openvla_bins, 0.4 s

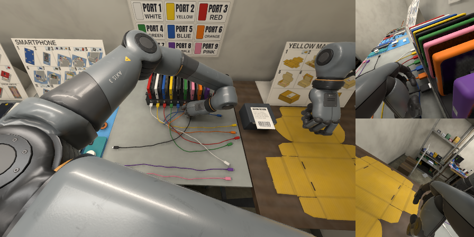R 465 22 472, 9 53 84, -11 84 -52, 13, tips 17 26 108, 26 67 109, 6 44 75, -13 40 67. L 72 -36 691, -5 25 97, 100 -6 7, 9, tips 17 -28 107, 26 -64 109, 6 -44 74, -13 -40 67. Base. Head 18 58. Camera 576, 0 -54 -84

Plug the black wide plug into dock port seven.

128 128 128 128 128 128 35 128 128 128 128 128 128 128 128 128 128 128 128 128 128 130 128 128 128 16 129 126 128 128 131 128 128 128 128 128 128 128 128 128 128 128 128
